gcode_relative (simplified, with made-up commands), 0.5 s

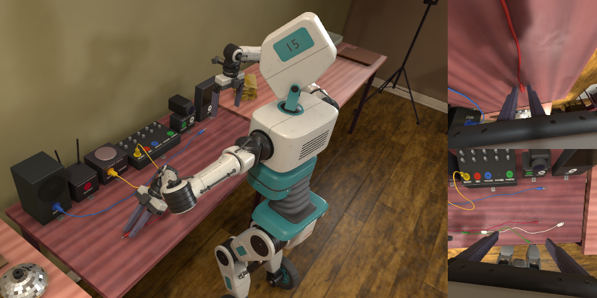R 372 26 298, 0 0 -100, 0 -100 0, 128. L 251 598 19, -2 69 -72, -100 -3 0, 25. Base. Camera -583 1074 1180, 52 -59 -61, -68 -72 11

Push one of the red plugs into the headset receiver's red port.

T2 G91 G1 X-0.1 Y0.0 Z3.2 A0.0 B0.0 C0.0 S0.3
